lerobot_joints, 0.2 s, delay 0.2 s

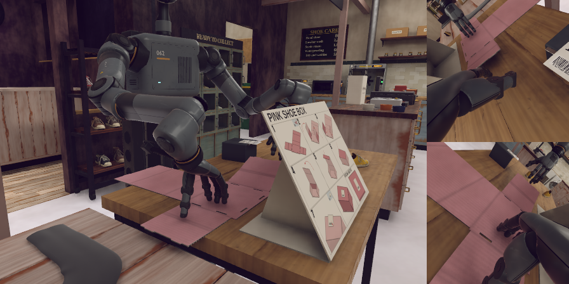R joints 44 36 -27 55 84 -90 -93, 607 -266 820, 2 -2 -100, -22 97 -2, 96, tips 17 -13 122, 29 106 123, 6 107 125, -18 107 121. L joints 17 35 -12 106 60 -95 -47, 513 239 871, -6 20 -98, -23 95 21, 38, tips 75 -74 92, 32 -133 105, 6 -123 122, -17 -95 121. Torso joints 676. Base. Camera 1129 -695 1119, -72 66 -20, 67 74 1
{"right_j1.pos": 44.3, "right_j2.pos": 35.7, "right_j3.pos": -27.2, "right_j4.pos": 55.2, "right_j5.pos": 84.3, "right_j6.pos": -90.3, "right_j7.pos": -93.2, "right_grip.pos": 100, "right_thumb_x.pos": 16.8, "right_thumb_y.pos": -12.7, "right_thumb_z.pos": 121.9, "right_index_x.pos": 29.1, "right_index_y.pos": 106.0, "right_index_z.pos": 123.5, "right_middle_x.pos": 5.6, "right_middle_y.pos": 107.1, "right_middle_z.pos": 124.6, "right_ring_x.pos": -18.0, "right_ring_y.pos": 106.8, "right_ring_z.pos": 121.1, "left_j1.pos": 16.8, "left_j2.pos": 34.8, "left_j3.pos": -12.1, "left_j4.pos": 105.9, "left_j5.pos": 59.9, "left_j6.pos": -95.0, "left_j7.pos": -46.5, "left_grip.pos": 40, "left_thumb_x.pos": 74.7, "left_thumb_y.pos": -73.6, "left_thumb_z.pos": 92.5, "left_index_x.pos": 32.2, "left_index_y.pos": -133.2, "left_index_z.pos": 104.8, "left_middle_x.pos": 5.6, "left_middle_y.pos": -123.1, "left_middle_z.pos": 122.4, "left_ring_x.pos": -16.9, "left_ring_y.pos": -95.0, "left_ring_z.pos": 121.4, "t1.pos": 676.4, "forward.pos": 0.0, "left.pos": 0.0, "turn_left.pos": 0.0}

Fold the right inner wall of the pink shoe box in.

{"right_j1.pos": 44.8, "right_j2.pos": 35.0, "right_j3.pos": -28.5, "right_j4.pos": 54.3, "right_j5.pos": 83.0, "right_j6.pos": -89.5, "right_j7.pos": -92.9, "right_grip.pos": 100, "right_thumb_x.pos": 16.8, "right_thumb_y.pos": -12.7, "right_thumb_z.pos": 121.9, "right_index_x.pos": 29.1, "right_index_y.pos": 105.9, "right_index_z.pos": 123.5, "right_middle_x.pos": 5.6, "right_middle_y.pos": 108.0, "right_middle_z.pos": 125.5, "right_ring_x.pos": -18.0, "right_ring_y.pos": 106.8, "right_ring_z.pos": 121.1, "left_j1.pos": 17.1, "left_j2.pos": 34.7, "left_j3.pos": -12.2, "left_j4.pos": 105.4, "left_j5.pos": 60.0, "left_j6.pos": -95.0, "left_j7.pos": -46.6, "left_grip.pos": 29, "left_thumb_x.pos": 58.6, "left_thumb_y.pos": -103.1, "left_thumb_z.pos": 73.9, "left_index_x.pos": 33.1, "left_index_y.pos": -142.5, "left_index_z.pos": 96.2, "left_middle_x.pos": 5.6, "left_middle_y.pos": -152.5, "left_middle_z.pos": 101.0, "left_ring_x.pos": -21.5, "left_ring_y.pos": -144.2, "left_ring_z.pos": 97.6, "t1.pos": 675.9, "forward.pos": 0.0, "left.pos": 0.0, "turn_left.pos": 0.0}
